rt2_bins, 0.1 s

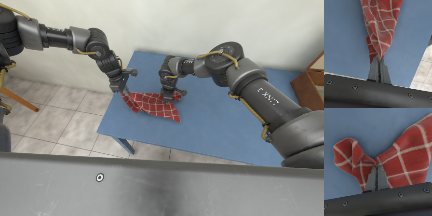R 555 -11 14, 0 0 -100, -100 7 0, 2. L 523 210 132, -2 -15 -99, -99 13 0, 2. Base. Head 3 60. Camera 116 4 697, 50 3 -87, 5 -100 0

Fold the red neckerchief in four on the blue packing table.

0 128 128 131 128 128 128 255 128 128 128 128 128 128 255 128 128 128 128 128
